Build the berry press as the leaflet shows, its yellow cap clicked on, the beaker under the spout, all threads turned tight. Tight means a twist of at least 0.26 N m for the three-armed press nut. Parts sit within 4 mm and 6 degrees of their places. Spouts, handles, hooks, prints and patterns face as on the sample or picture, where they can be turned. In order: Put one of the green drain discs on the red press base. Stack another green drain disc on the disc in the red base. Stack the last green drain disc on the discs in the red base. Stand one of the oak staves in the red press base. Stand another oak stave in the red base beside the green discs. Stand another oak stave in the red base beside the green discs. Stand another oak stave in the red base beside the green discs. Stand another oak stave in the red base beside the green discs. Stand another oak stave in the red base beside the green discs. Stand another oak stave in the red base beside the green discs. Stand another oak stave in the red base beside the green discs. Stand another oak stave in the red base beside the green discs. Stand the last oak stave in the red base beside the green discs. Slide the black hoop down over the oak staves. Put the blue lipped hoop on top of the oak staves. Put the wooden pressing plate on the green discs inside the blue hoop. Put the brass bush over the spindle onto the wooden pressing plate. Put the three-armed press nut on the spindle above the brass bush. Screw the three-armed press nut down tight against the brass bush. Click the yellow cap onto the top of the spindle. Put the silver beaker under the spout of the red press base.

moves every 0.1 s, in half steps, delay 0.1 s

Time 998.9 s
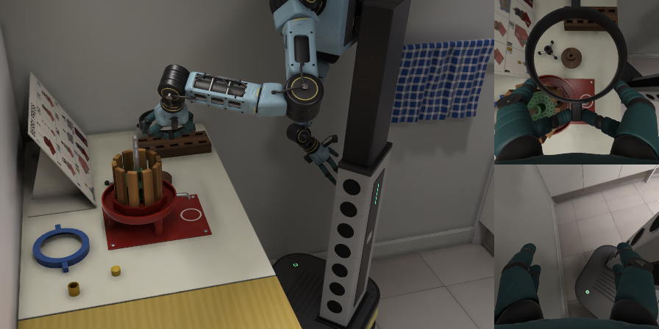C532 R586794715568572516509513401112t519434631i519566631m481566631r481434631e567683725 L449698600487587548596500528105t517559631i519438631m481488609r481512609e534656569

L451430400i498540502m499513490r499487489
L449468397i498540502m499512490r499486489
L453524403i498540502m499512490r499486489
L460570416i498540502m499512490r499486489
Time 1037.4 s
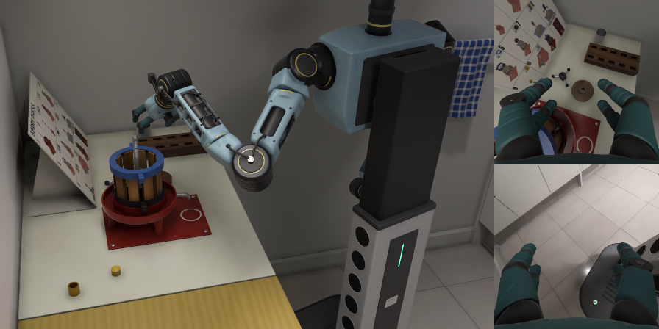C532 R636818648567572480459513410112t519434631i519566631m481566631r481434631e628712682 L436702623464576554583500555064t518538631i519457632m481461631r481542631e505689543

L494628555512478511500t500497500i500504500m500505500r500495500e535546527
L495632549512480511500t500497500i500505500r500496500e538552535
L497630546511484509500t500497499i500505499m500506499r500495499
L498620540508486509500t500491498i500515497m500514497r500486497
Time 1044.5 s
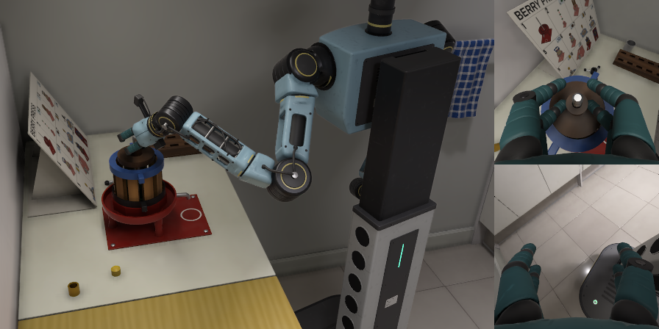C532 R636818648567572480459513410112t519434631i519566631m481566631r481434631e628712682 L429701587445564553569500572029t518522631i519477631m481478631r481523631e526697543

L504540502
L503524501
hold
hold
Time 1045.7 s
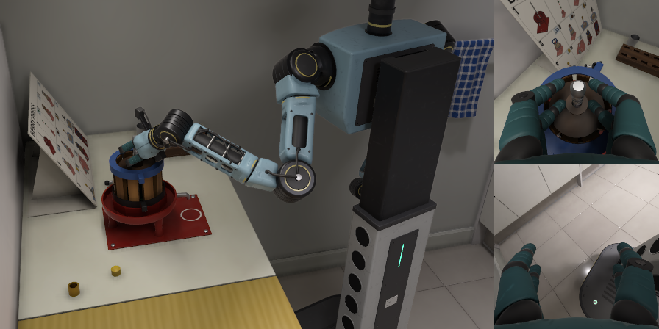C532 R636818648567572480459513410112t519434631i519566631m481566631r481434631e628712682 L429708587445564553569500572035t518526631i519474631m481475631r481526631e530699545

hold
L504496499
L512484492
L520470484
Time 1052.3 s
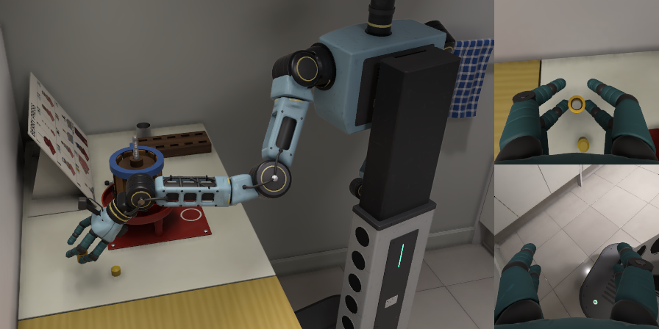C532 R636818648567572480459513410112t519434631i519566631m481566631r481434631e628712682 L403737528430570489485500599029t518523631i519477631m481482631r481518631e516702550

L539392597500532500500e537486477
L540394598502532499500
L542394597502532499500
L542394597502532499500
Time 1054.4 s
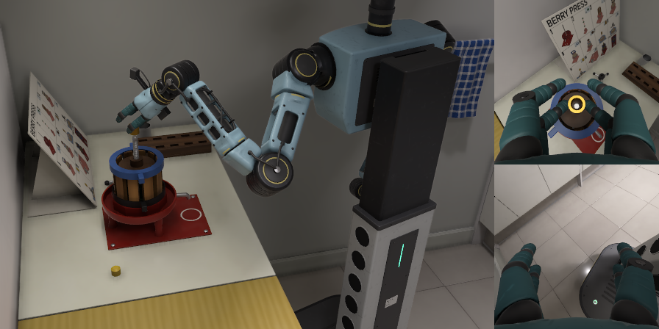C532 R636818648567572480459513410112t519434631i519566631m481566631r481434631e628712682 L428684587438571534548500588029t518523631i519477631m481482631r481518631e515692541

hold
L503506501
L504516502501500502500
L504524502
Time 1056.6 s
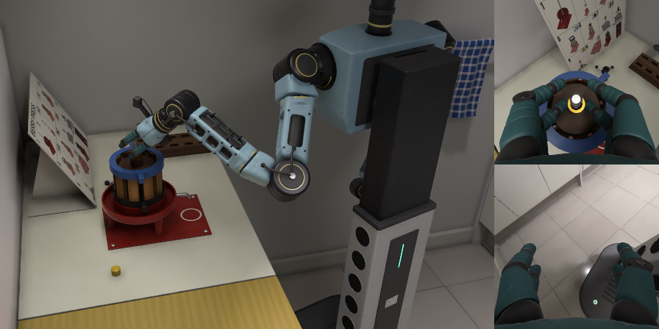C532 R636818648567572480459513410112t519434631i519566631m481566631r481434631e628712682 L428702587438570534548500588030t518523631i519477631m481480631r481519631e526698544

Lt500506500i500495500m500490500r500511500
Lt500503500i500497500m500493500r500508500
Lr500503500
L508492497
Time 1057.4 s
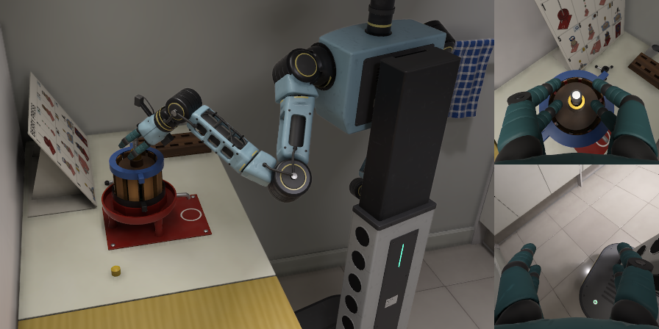C532 R636818648567572480459513410112t519434631i519566631m481566631r481434631e628712682 L429701587438570535548500588043t518530631i519470631m481470631r481530631e527698543

L510398518500492500500e439466478
L482406548500488500500
L462436579500482500500
L448484598500478500500
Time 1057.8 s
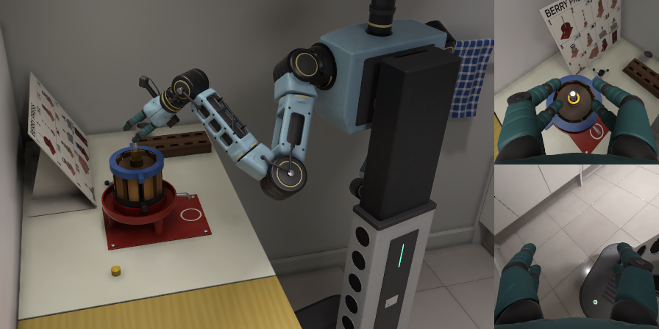C532 R636818648567572480459513410112t519434631i519566631m481566631r481434631e628712682 L433688587437570533546500589043t518530631i519470631m481470631r481530631e521694541

L446528605500478500500
L447558604498478501500e422472514
L449576600498478501500e427474521
L450582597499478503500e424474527
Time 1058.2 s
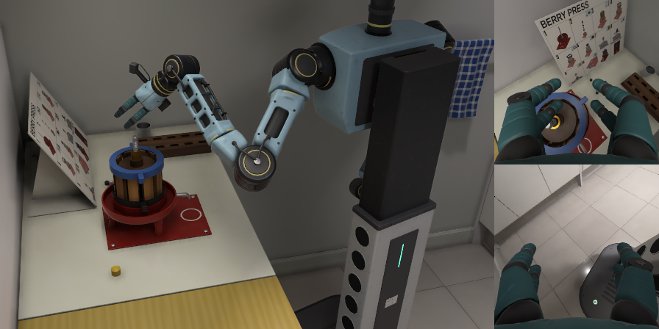C532 R636818648567572480459513410112t519434631i519566631m481566631r481434631e628712682 L424687603434571524535500594043t518530631i519470631m481470631r481530631e505688542

L452586596501478502500e421474537
L453590595501480502500e418472544
L455594591500480500500
L460602580500482500500e435490557
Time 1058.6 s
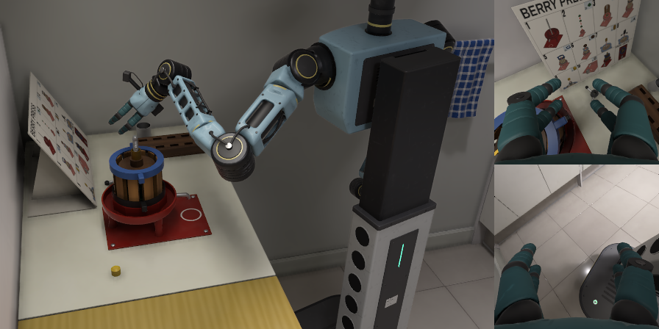C532 R636818648567572480459513410112t519434631i519566631m481566631r481434631e628712682 L416701618431571516523500597043t518530631i519470631m481470631r481530631e492684547

L465612565500486500500e464530568
L471620556501488502500e492564573
L476626553501490502500e514588585
L480626552501492502500e519582584
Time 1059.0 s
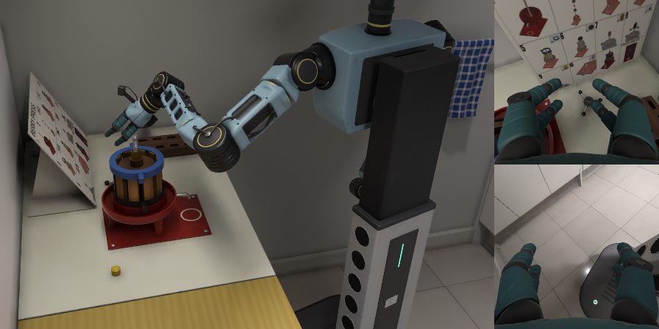C532 R636818648567572480459513410112t519434631i519566631m481566631r481434631e628712682 L409715628430571509514501599043t518530631i519470631m481470631r481530631e484685557

L483620553500492500500
L487602545500494500500
L492578534
L497552521
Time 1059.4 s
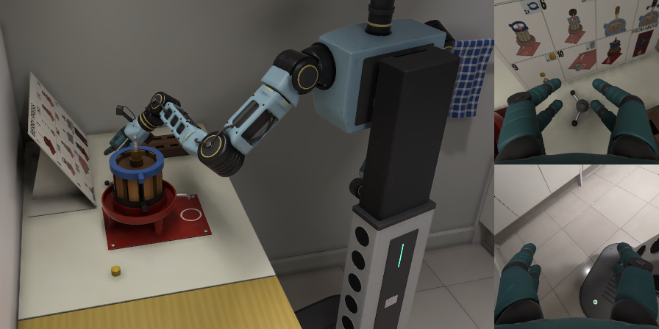C532 R636818648567572480459513410112t519434631i519566631m481566631r481434631e628712682 L405736636430571504507501600043t518530631i519470631m481470631r481530631e486697570

L501528512
hold
hold
hold
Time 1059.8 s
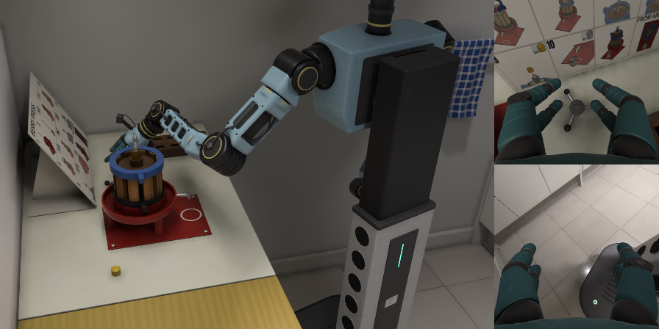C532 R636818648567572480459513410112t519434631i519566631m481566631r481434631e628712682 L404743639430571504507501600043t518530631i519470631m481470631r481530631e487699574

hold
hold
hold
L504498499
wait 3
L504510499502498499500
L506526498503498501500
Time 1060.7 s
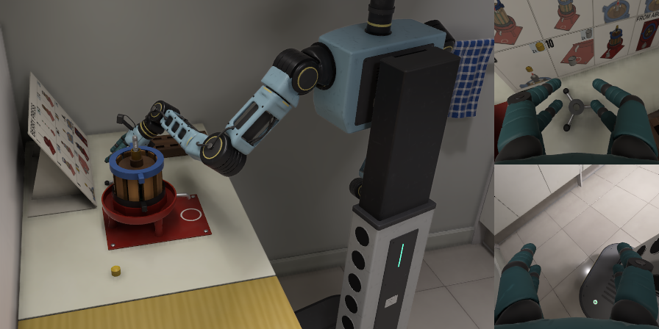C532 R636818648567572480459513410112t519434631i519566631m481566631r481434631e628712682 L404743639430571505507501600043t518530631i519470631m481470631r481530631e488699574

L506542498e523526516
L505552497
L504548499
L504538499
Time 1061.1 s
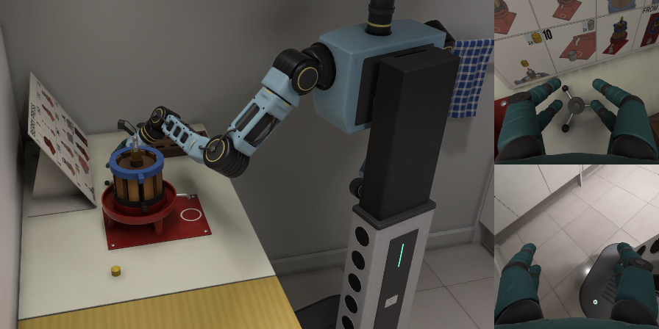C532 R636818648567572480459513410112t519434631i519566631m481566631r481434631e628712682 L405747639430571505506500600043t518530631i519470631m481470631r481530631e490702576

L503524501
hold
hold
hold
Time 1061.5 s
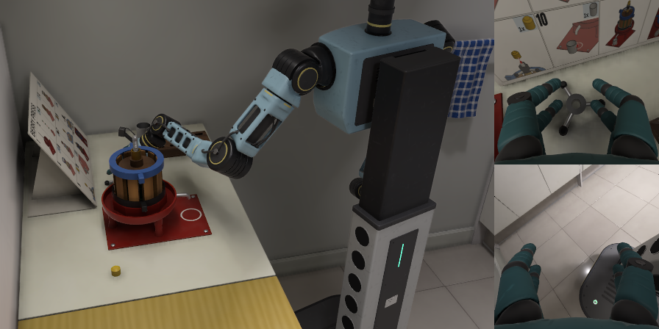C532 R636818648567572480459513410112t519434631i519566631m481566631r481434631e628712682 L405753639429571505506499600043t518530631i519470631m481470631r481530631e492704578

hold
Lt500493500i500507500m500507500r500493500
Lm500511501r500488500
Lt500494500m500515498r500484498
Lm500515497r500484497
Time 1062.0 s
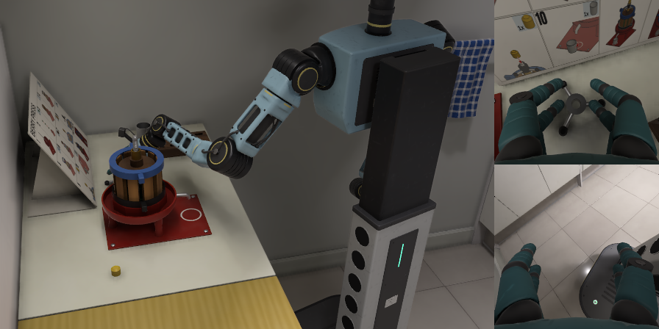C532 R636818648567572480459513410112t519434631i519566631m481566631r481434631e628712682 L405754639429571505506499600034t518525631i519475631m481475631r481525631e492704578

Lm500518494r500483495
Lr500482494
hold
hold
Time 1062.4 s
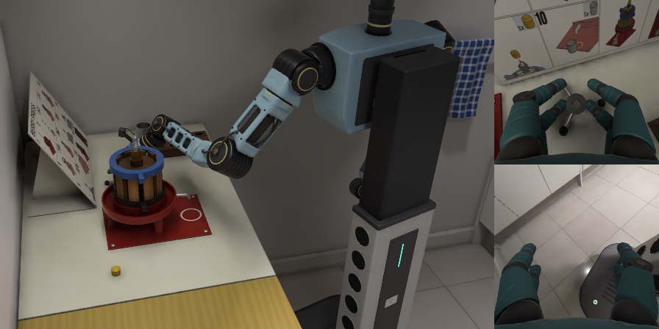C532 R636818648567572480459513410112t519434631i519566631m481566631r481434631e628712682 L405754639429571505506499600030t518523631i519477631m481478631r481521631e492704578

hold
L503480498
L505458494500498500500
L509426484500496500500
L515400473500494500500e491480462
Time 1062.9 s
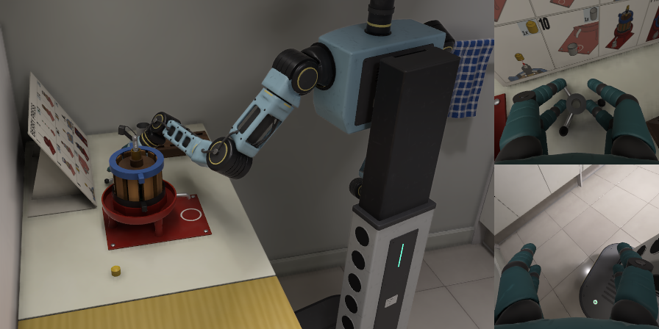C532 R636818648567572480459513410112t519434631i519566631m481566631r481434631e628712682 L405752639430571505506499600029t518523631i519477631m481478631r481521631e491704577

L518380463500494500500e490474454
L521370457500492500500e489470452
L522368454500492500500e490470456
L523366453498490501500e490472463
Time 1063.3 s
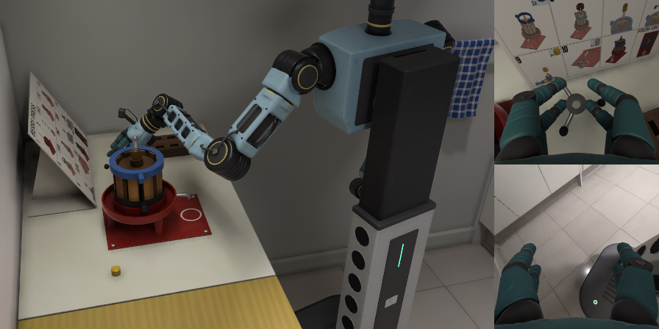C532 R636818648567572480459513410112t519434631i519566631m481566631r481434631e628712682 L407735634429571503503499600029t518523631i519477631m481478631r481521631e490700570

L523366453498490501500e490474471
L525366451498490501500e487474477
L526368449500490500500e486476480
L528372442499490498500e486478483
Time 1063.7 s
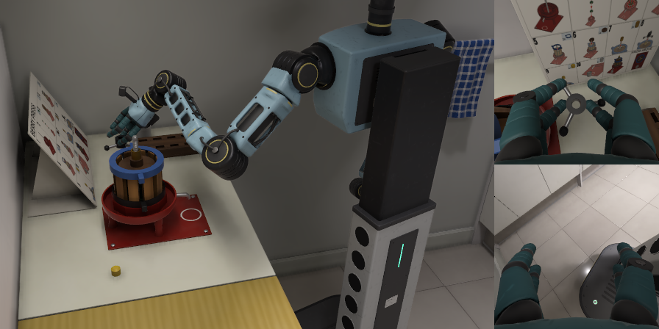C532 R636818648567572480459513410112t519434631i519566631m481566631r481434631e628712682 L410712626429571499497499600029t518523631i519477631m481478631r481521631e489696565

L531376433500486500500e492482484
L537384424498484501500e497486485
L542394413498482501500e503490483
L547404405497482499500e508494483
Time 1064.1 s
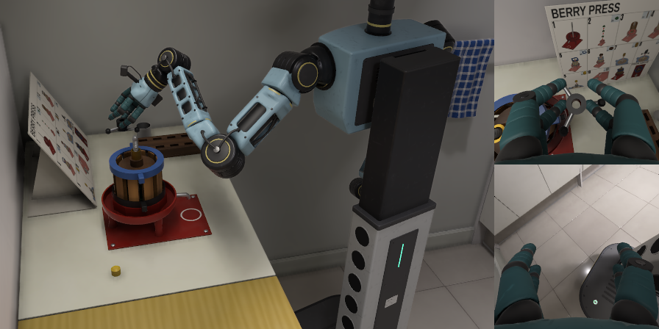C532 R636818648567572480459513410112t519434631i519566631m481566631r481434631e628712682 L415694615429571494491499600029t518523631i519477631m481478631r481521631e488693562

L548416397499480498500e514500481
L549430391499478498500e521508481
L551454390500478500500e535516481
L550476393498478501500e546522476
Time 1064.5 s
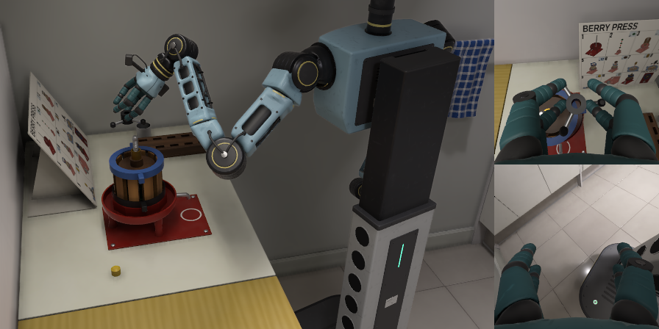C532 R636818648567572480459513410112t519434631i519566631m481566631r481434631e628712682 L422681599431571488481499598029t518523631i519477631m481478631r481521631e490693559

L542500416498482501500e550522478
L528514442
L517514469
L508510487499496498500
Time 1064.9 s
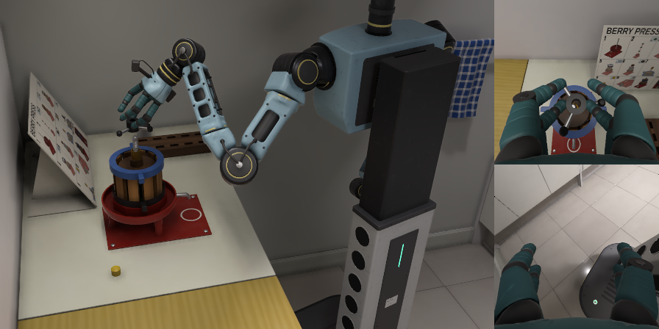C532 R636818648567572480459513410112t519434631i519566631m481566631r481434631e628712682 L427681586432571482473499596029t518523631i519477631m481478631r481521631e497697556

hold
hold
hold
hold
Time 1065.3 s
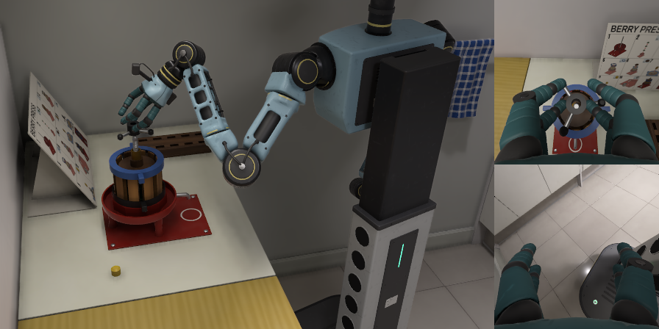C532 R636818648567572480459513410112t519434631i519566631m481566631r481434631e628712682 L428682586432571481472500596029t518523631i519477631m481478631r481521631e499698555

L506504501498502501500
L507510500499504503500
L508518502
L506522501
L504526499
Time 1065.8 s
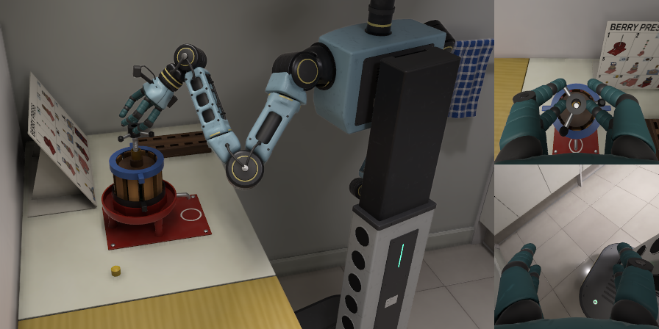C532 R636818648567572480459513410112t519434631i519566631m481566631r481434631e628712682 L428684586431570481473500596029t518523631i519477631m481478631r481521631e501698555

L504528499
L504528499
L503526501
L503524501
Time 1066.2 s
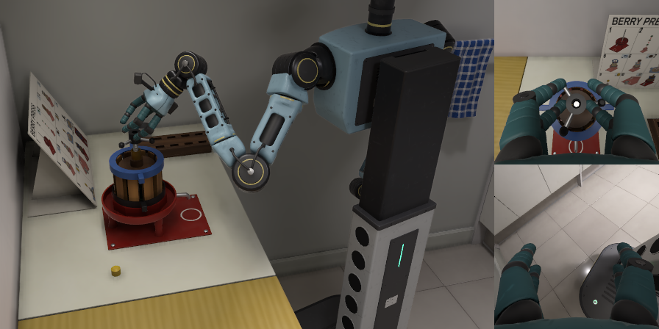C532 R636818648567572480459513410112t519434631i519566631m481566631r481434631e628712682 L428688586431570482474500596029t518523631i519477631m481478631r481521631e505700555

L503522501e517502493
hold
hold
hold
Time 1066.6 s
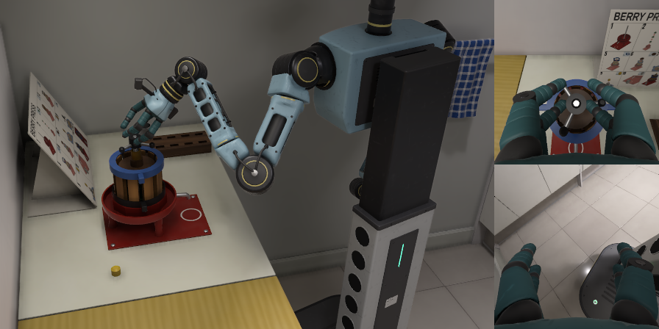C532 R636818648567572480459513410112t519434631i519566631m481566631r481434631e628712682 L428691586431570481474500596029t518523631i519477631m481478631r481521631e507701554

hold
Lt500492500i500490500m500495500r500504500
Lt500478496i500481502m500481502r500518502
Lt500473489i500481501m500481502r500519502
Lt500471483i500481500m500480501r500520501
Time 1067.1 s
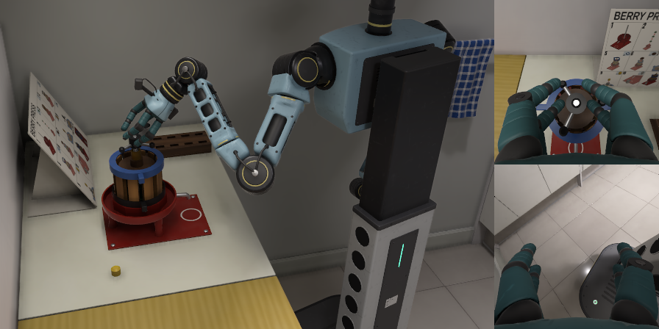C532 R636818648567572480459513410112t519434631i519566631m481566631r481434631e628712682 L428692586431570482474499596027t518509630i519466632m481469633r481527632e508701554

L502502499t500474479i500484499m500482499r500520499
Lt500480482i500488499m500485499r500520498
Li500491500m500488499r500520498
L501500504t500495495i500493500m500491499r500520498
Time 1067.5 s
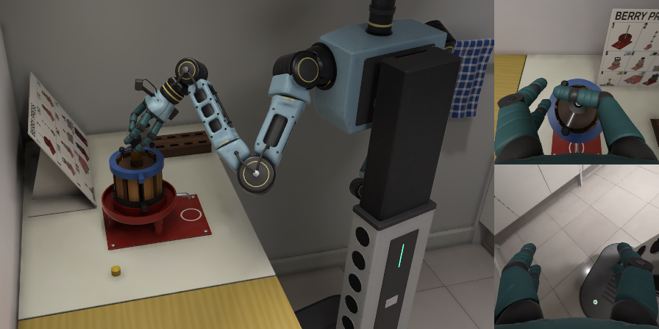C532 R636818647567572480459513410112t519434631i519566631m481566631r481434631e628712682 L428692585431570482474499596013t518478607i519449632m481449633r481538633e508701554

Li500493500m500492500r500520498
Li500493499m500493499r500520497
Li500493499m500493499
Li500493499m500493498
